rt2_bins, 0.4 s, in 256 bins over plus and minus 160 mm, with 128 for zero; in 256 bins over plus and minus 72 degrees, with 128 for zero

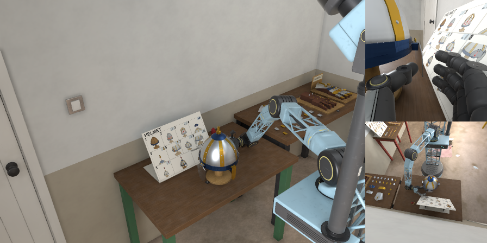R 845 -15 93, 19 98 4, 98 -19 -1, 31, tips 0 -28 176, 30 25 178, 0 26 179, -30 25 178. Base. Camera -408 1005 1200, 73 -48 -49, -57 -82 -6

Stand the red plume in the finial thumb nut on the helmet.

0 128 80 134 128 128 128 204 128 128 128 128 128 128 128 128 128 128 128 128 128 128 128
